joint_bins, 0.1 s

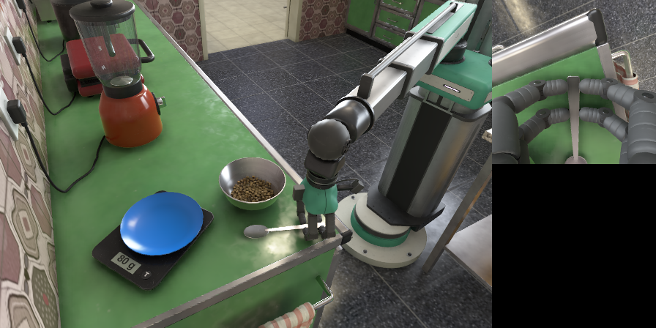R joints -17 178 178 0 -90 -46, 848 250 -3, 0 1 -100, 45 89 1, 11, tips 18 -13 131, 18 13 131, -18 13 131, -18 -13 130. Torso joints 773. Camera 1241 569 598, -42 -63 -65, -83 56 0

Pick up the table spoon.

128 128 128 128 128 128 0 128 129 126 128 125 125 128 125 125 128 131 125 128
